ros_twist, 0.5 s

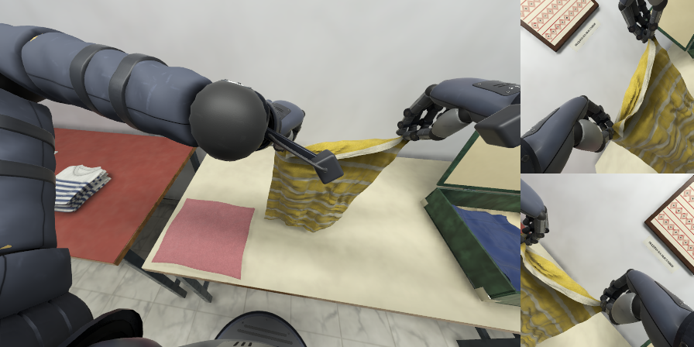R 449 -209 440, 43 2 -90, 86 28 42, 0, tips 17 46 121, 21 57 126, 4 53 124, -13 50 122, -28 52 110. L 442 16 392, 43 1 -90, -83 40 -39, 0, tips 16 -45 121, 20 -58 124, 4 -59 125, -13 -55 122, -27 -57 109. Base. Head 10 45. Camera 130 14 614, 70 12 -71, 17 -99 0

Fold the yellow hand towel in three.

right_twist: {linear: {x: -0.027, y: 0.000, z: -0.022}, angular: {x: -0.01, y: 0.05, z: 0.00}}
right_gripper: {position: 0.000}
right_thumb: {thumb_x: 0.000, thumb_y: 0.000, thumb_z: 0.000}
right_index: {index_x: 0.000, index_y: 0.000, index_z: 0.000}
right_middle: {middle_x: 0.000, middle_y: 0.000, middle_z: 0.000}
right_ring: {ring_x: 0.000, ring_y: 0.000, ring_z: 0.000}
right_little: {little_x: 0.000, little_y: 0.000, little_z: 0.000}
left_twist: {linear: {x: -0.027, y: -0.001, z: -0.030}, angular: {x: 0.00, y: 0.05, z: 0.00}}
left_gripper: {position: 0.000}
left_thumb: {thumb_x: 0.000, thumb_y: 0.000, thumb_z: 0.000}
left_index: {index_x: 0.000, index_y: 0.000, index_z: 0.000}
left_middle: {middle_x: 0.000, middle_y: 0.000, middle_z: 0.000}
left_ring: {ring_x: 0.000, ring_y: 0.000, ring_z: 0.000}
left_little: {little_x: 0.000, little_y: 0.000, little_z: 0.000}
cmd_vel: {linear: {x: 0.000, y: 0.000}, angular: {z: 0.000}}
head: {pan: 0.00, tilt: 0.00}
